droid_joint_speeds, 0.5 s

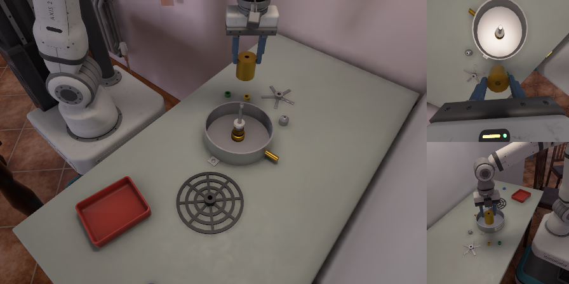R joints -43 7 105 0 68 -89, 388 300 181, 1 0 -100, -75 -66 -1, 47. Torso joints 363. Camera 719 -205 604, -40 47 -79, 75 66 1

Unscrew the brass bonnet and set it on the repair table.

[-0.31, 0.15, 0.04, -0.01, -0.18, 2.33, 0.66, 0.000]
